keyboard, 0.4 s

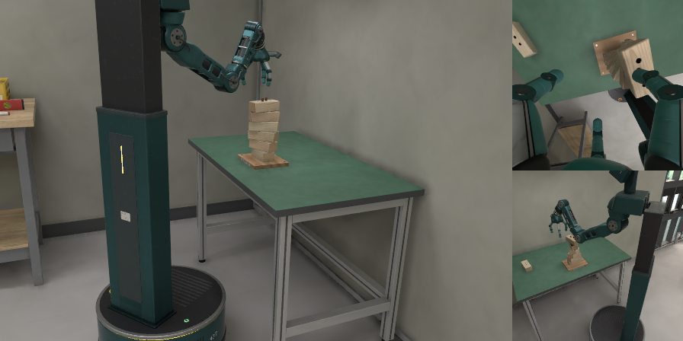R 18 244 2141, 2 100 -2, -36 -1 -93, 116, tips 0 -66 152, 58 33 152, -57 33 153. Base. Camera 598, 1 30 95, 100 -3 0

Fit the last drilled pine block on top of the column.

B 85 9 12.2
